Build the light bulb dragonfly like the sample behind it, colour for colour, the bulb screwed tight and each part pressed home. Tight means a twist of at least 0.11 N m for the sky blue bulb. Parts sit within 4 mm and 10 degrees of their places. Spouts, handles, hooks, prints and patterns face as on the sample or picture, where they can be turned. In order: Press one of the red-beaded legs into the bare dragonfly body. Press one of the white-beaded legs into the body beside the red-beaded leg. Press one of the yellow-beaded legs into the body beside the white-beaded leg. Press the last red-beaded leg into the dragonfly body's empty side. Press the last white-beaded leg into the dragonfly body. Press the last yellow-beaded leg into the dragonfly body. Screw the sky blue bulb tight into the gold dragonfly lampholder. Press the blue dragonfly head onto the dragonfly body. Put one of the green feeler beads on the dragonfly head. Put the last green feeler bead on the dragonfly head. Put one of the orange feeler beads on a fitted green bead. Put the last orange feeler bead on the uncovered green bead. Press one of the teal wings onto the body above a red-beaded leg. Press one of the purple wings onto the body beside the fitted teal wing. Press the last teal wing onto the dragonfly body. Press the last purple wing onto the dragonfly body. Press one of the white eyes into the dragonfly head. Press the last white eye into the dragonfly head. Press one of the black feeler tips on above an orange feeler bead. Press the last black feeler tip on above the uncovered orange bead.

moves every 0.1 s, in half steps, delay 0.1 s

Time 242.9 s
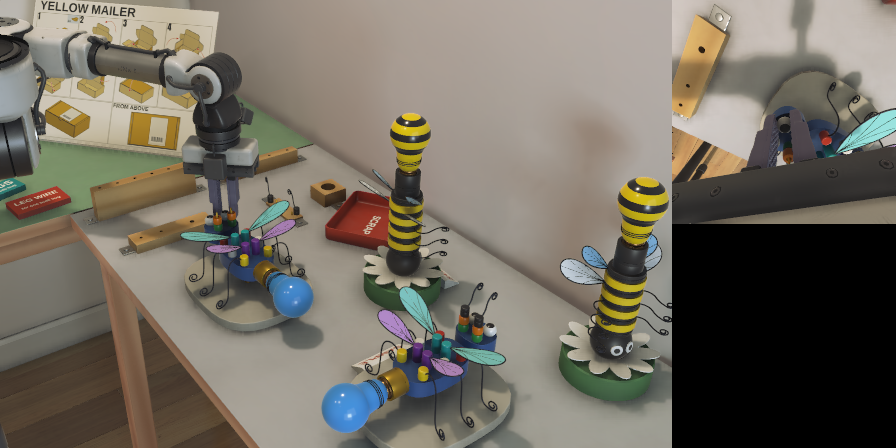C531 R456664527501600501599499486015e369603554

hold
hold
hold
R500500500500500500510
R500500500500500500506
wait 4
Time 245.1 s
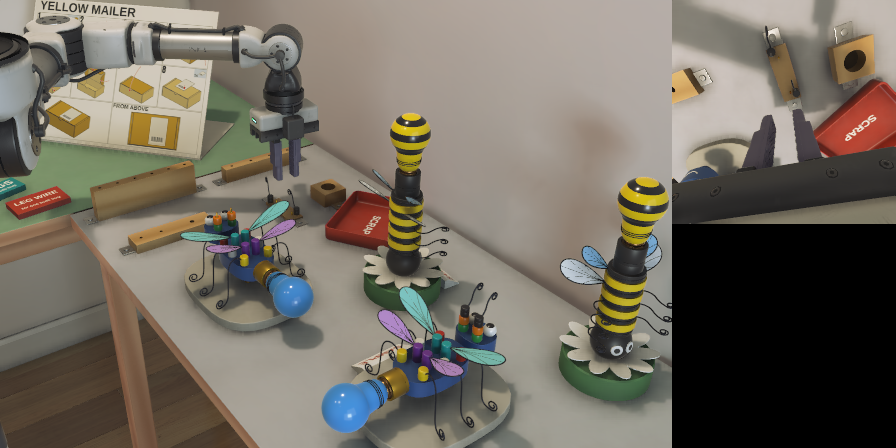C531 R481667565500600499584501554021e391606558

R504516509
hold
hold
hold
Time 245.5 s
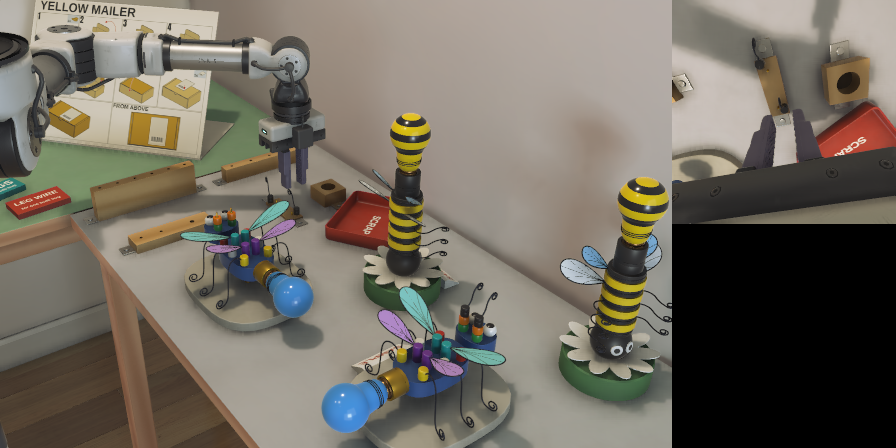C531 R482670567500600500582500557021e392607558

R500502500
R500506500
R500510500e503496501
R500512500500498500500
R500512500
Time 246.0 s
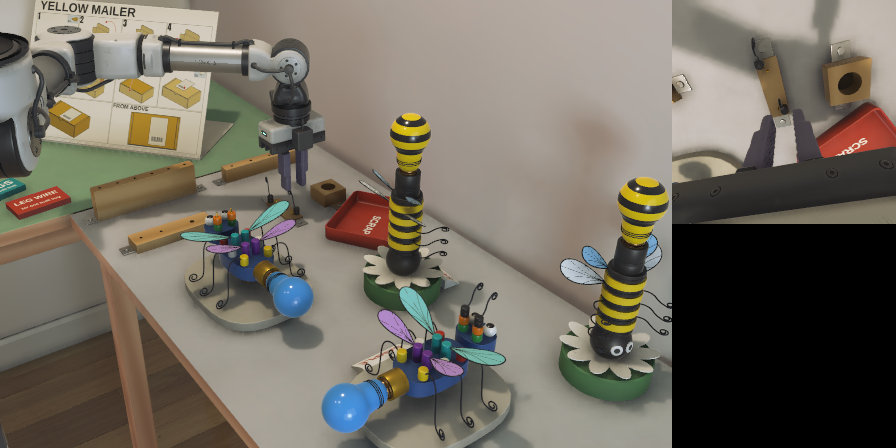C531 R482672567500600500582500557021e392607558

R498512501
R498512501
R498512501500498500500
R500512500
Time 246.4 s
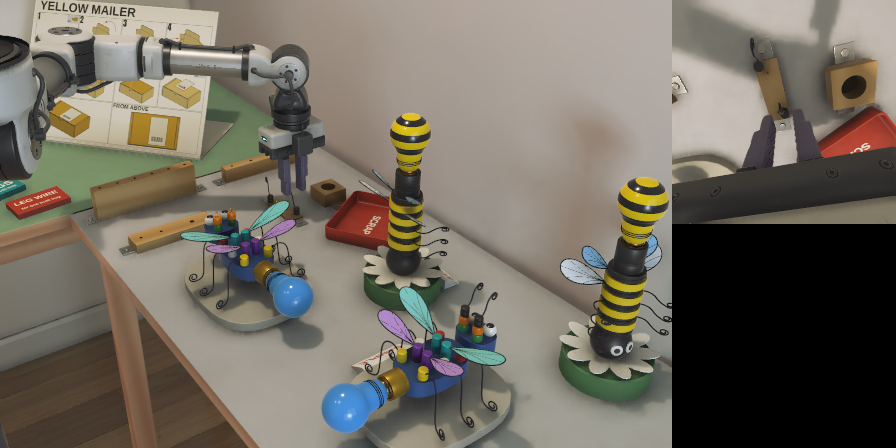C531 R482674567500600500582500558021e391608558

R500512500500498500487
R500512500
R500512500
R500512500
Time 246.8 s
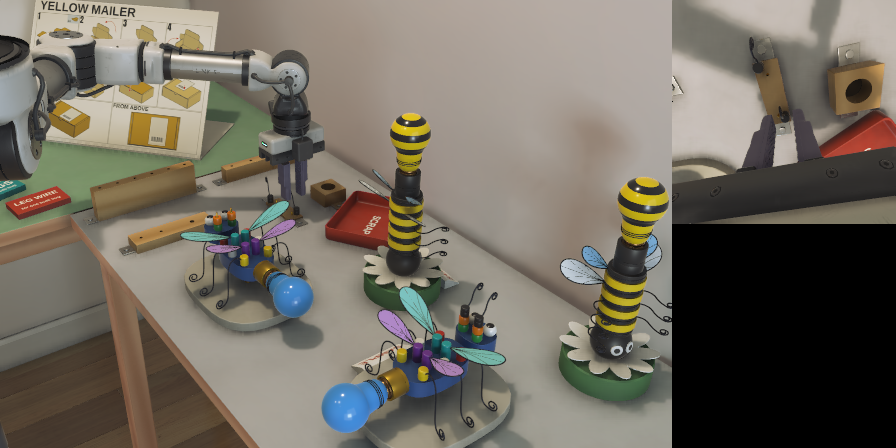C531 R482677567500600500581500559010e392610558

R500510500
R500510500
R500510500
R500512500
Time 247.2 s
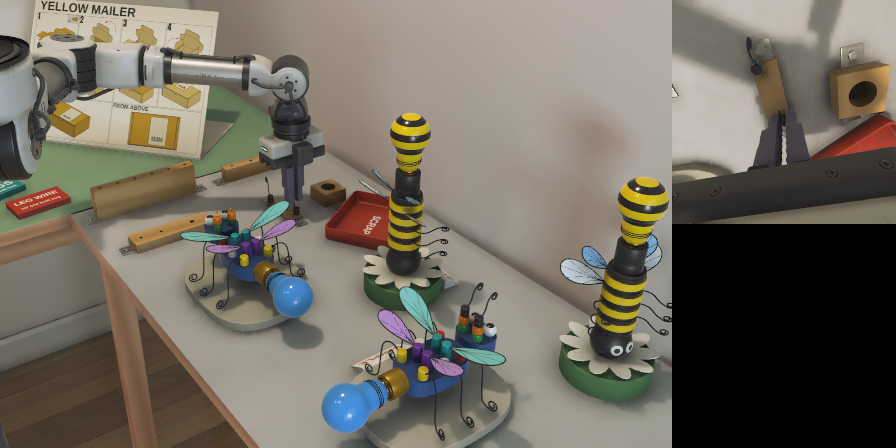C531 R482679568500600500581500559007e392611558

R500512500
R500512500
R500512500
R500500500
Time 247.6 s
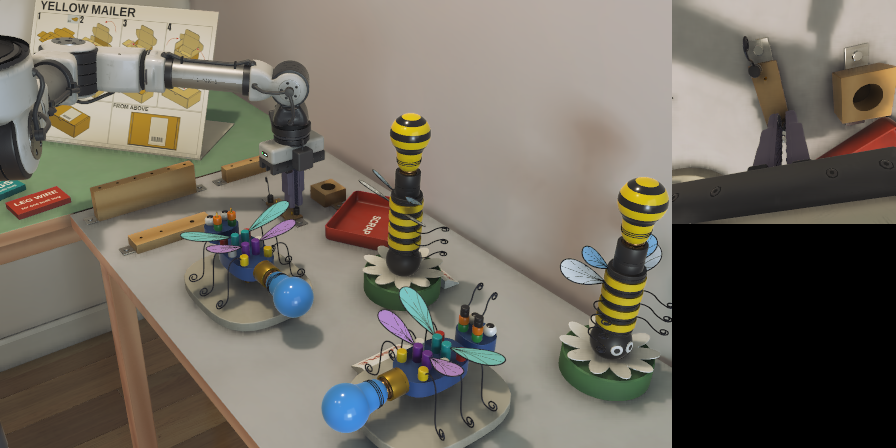C531 R482681568500600500581500559007e392612558

hold
hold
hold
hold
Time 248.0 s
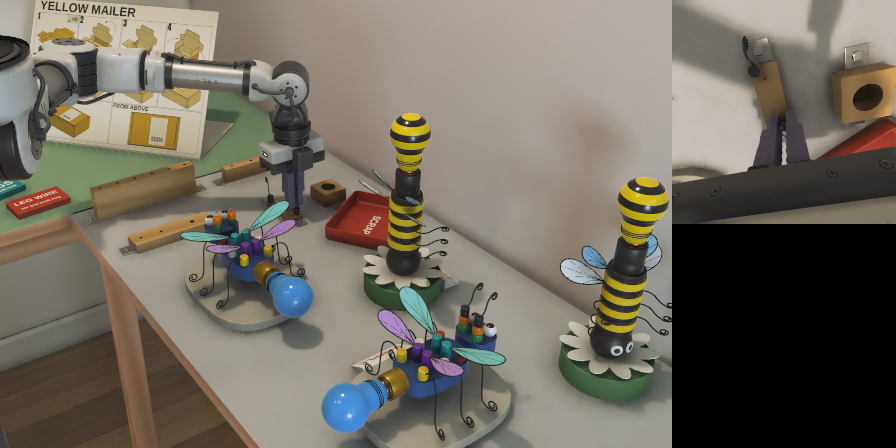C531 R482681568500600500581500559007e392612558

hold
R500500500500500500493
hold
hold
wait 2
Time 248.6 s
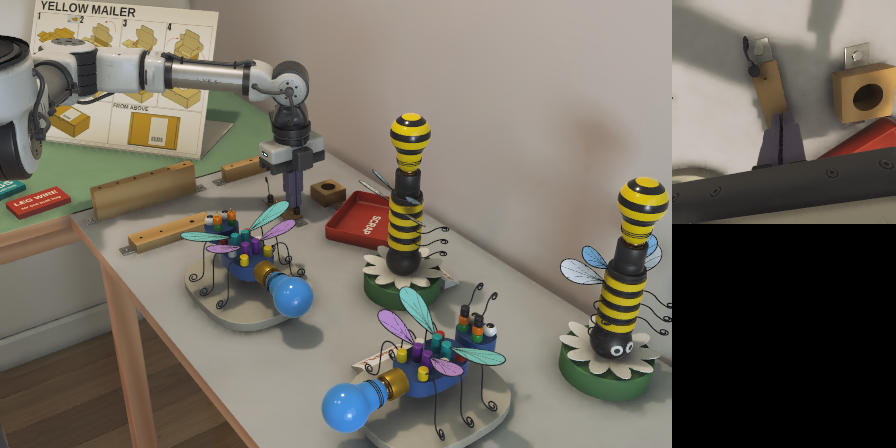C531 R482681568500600500581500559001e392612558

hold
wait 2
R500490500
R499474498
R491446486
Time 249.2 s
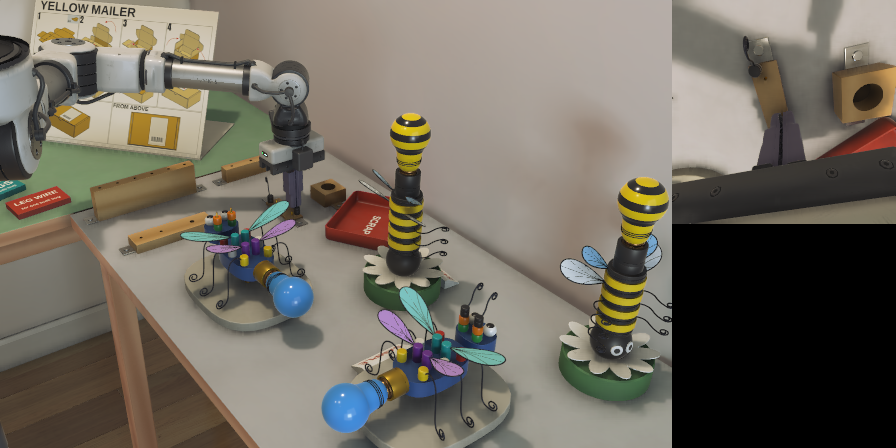C531 R482679567500600500581500559001e391611558

R481422469
R464408442e460452499
R449406415e447446496
R439406398
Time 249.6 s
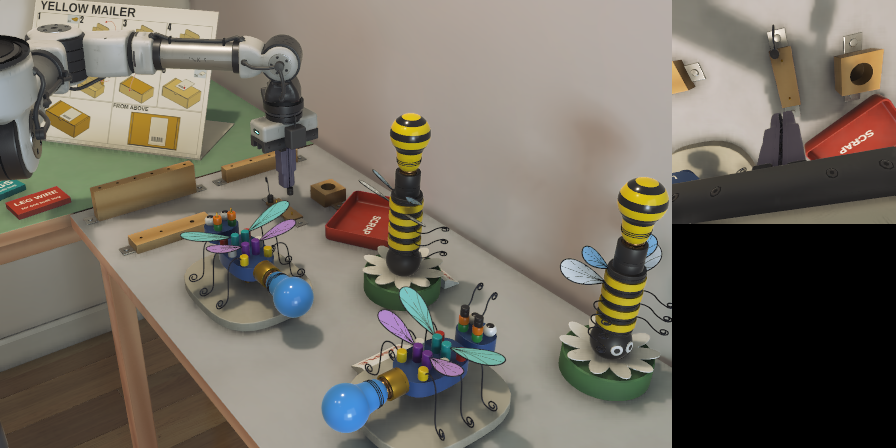C531 R477663559500600500581500559001e383602558

R432412388
R431432386499498503500e446460488
R432458388e456470487
R439490398e466488489
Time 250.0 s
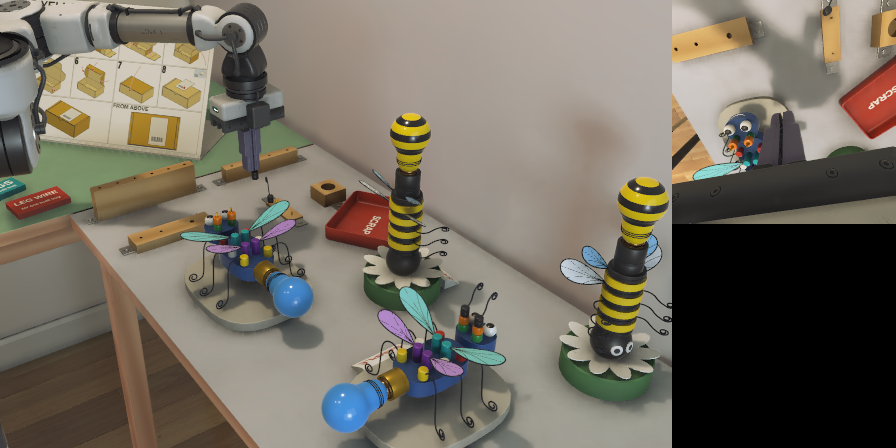C531 R463647536500600501580499559001e373594555

R449514414
R466528441
R483530468
R494520487500500500500
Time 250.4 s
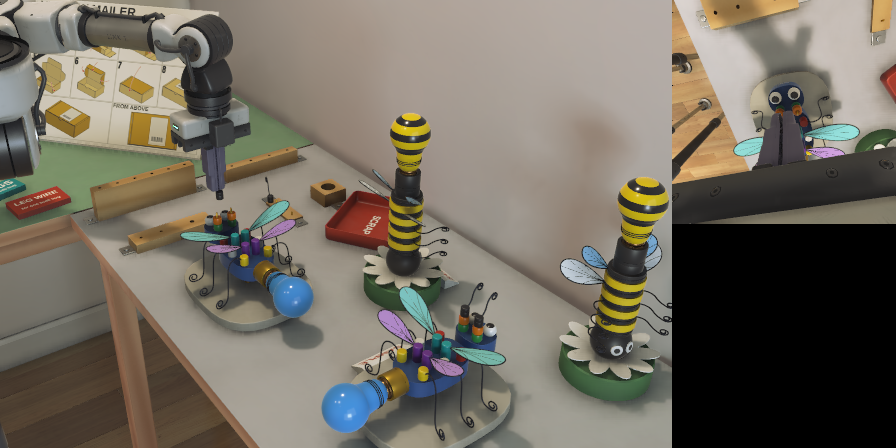C531 R453650521500600500580500560001e369596554

R498508496
hold
hold
hold
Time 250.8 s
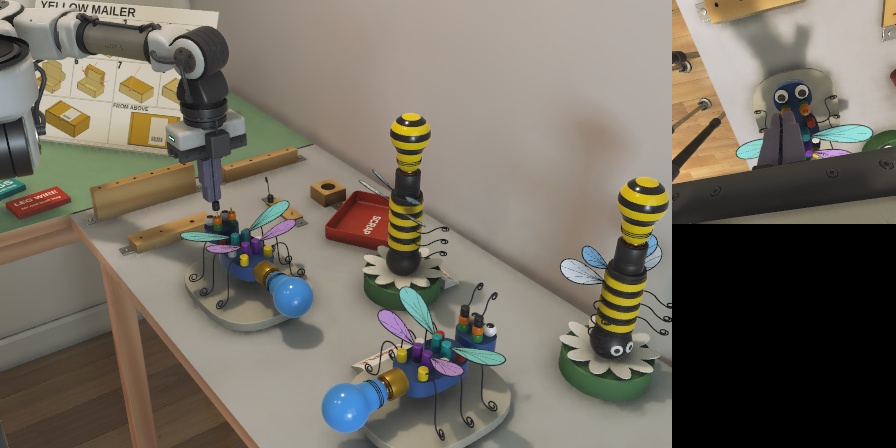C531 R453652520500600501580500559001e368596554

R501504502498502501500
R501506502
R503510501
R502512499
R500512500
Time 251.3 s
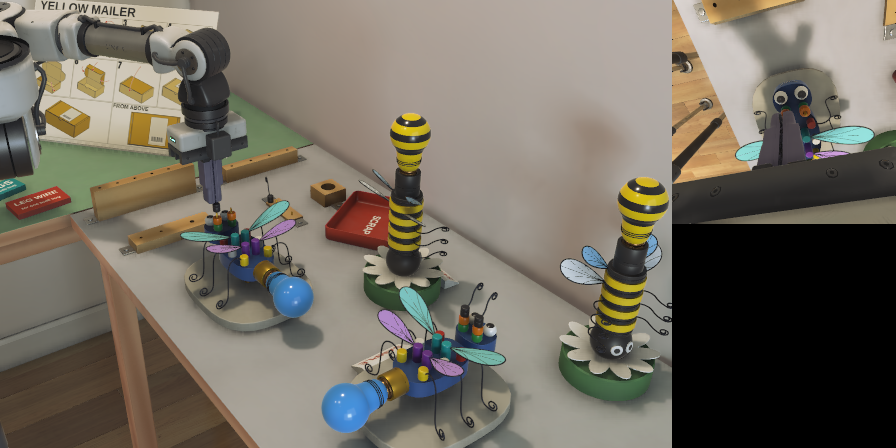C531 R453653520499600500581501559001e369598554

R500512500
R500516500
R500520500
R502522499
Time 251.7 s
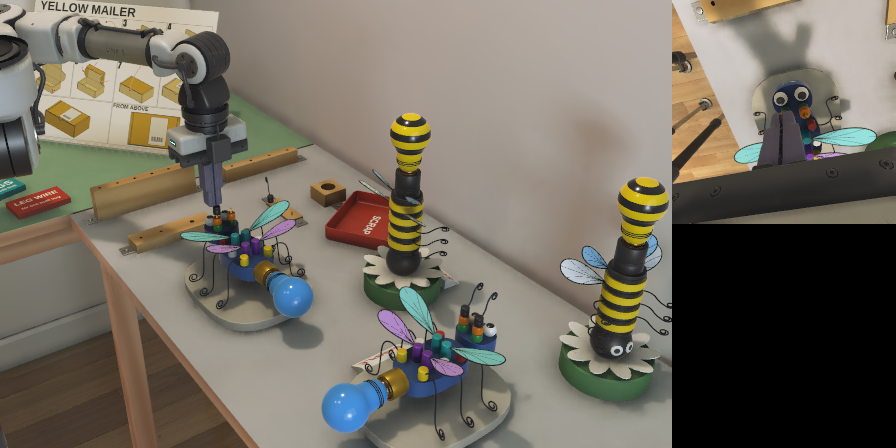C531 R453654520500600500581501559001e369599554

R502518499
R502522499
R503528501500500500500
R502532499
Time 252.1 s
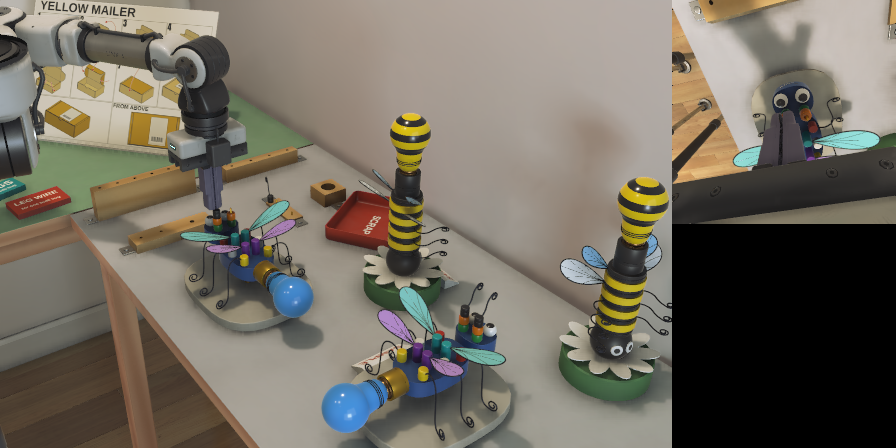C531 R453655520500600500581500559001e368599554

R503502501
hold
hold
hold
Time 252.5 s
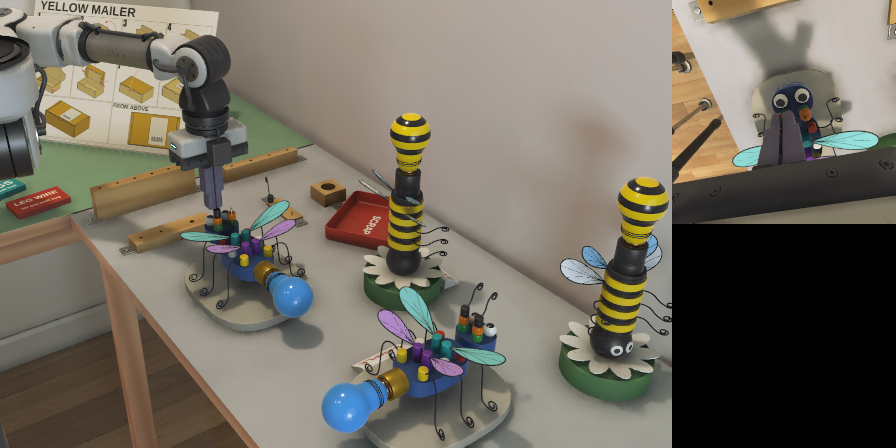C531 R453655520499600500581501559001e369599554

hold
hold
R502500499
hold
R502502499
R502504499
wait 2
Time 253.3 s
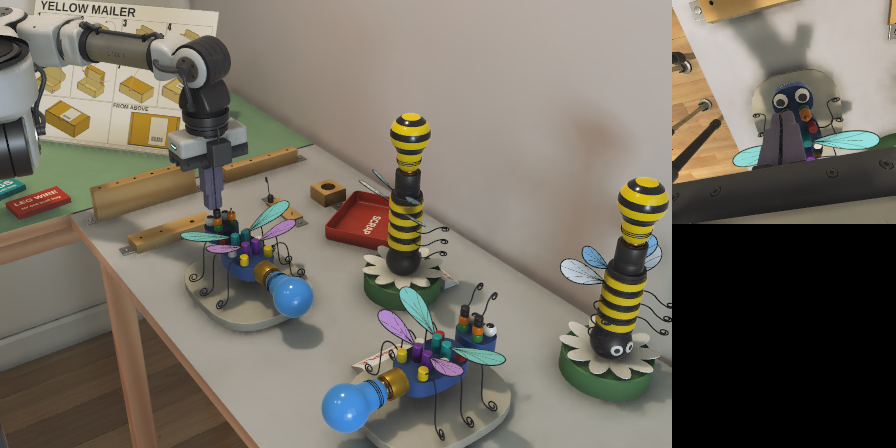C531 R453655520499600500581500559001e369599554

R500500500500500500500
hold
hold
hold
R500500500500500500510
R500500500500500500508
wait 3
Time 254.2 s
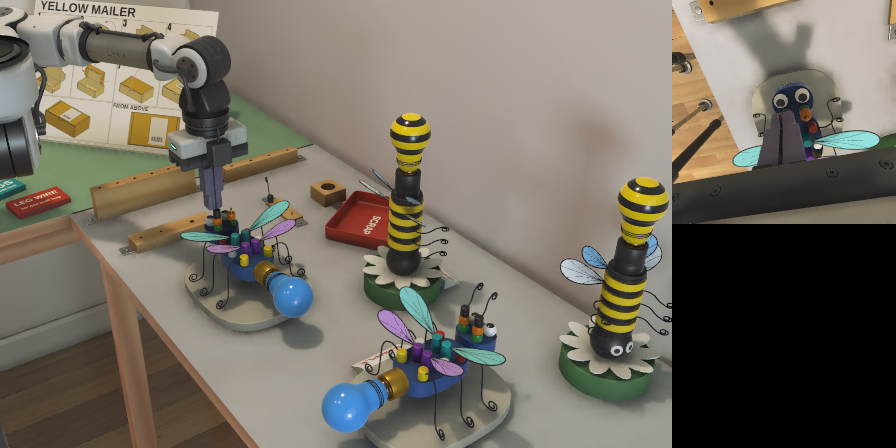C531 R453655520499600500581500559011e369599554

hold
R500498500
R500490500
R502470504499500498512
